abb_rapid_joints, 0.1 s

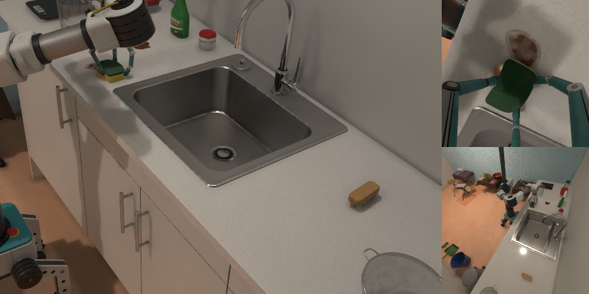R joints 123 35 -102 124 108 -81 85, 494 -52 930, 1 0 -100, 100 2 1, 65, tips 0 -38 199, 33 21 200, -33 21 200. Torso joints 246. Base. Camera -216 -1502 1852, 50 62 -60, 81 -58 8
MoveAbsJ [122.5,34.6,-101.9,124.4,107.6,-81.0,85.4], vmax, fine, tool0;
g_MoveTo 64.8;
Set_thumb [0.0,-37.8,199.3];
Set_index [33.1,21.4,200.2];
Set_middle [-33.0,21.2,200.1];
Set_torso [246.3];
Set_base [0.0,0.0,0.0];

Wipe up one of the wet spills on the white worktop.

MoveAbsJ [123.8,35.3,-101.9,129.9,108.2,-79.6,89.7], vmax, fine, tool0;
g_MoveTo 49.8;
Set_thumb [0.0,-33.9,198.9];
Set_index [29.2,17.0,199.7];
Set_middle [-29.1,16.7,199.6];
Set_base [-0.1,0.2,0.0];
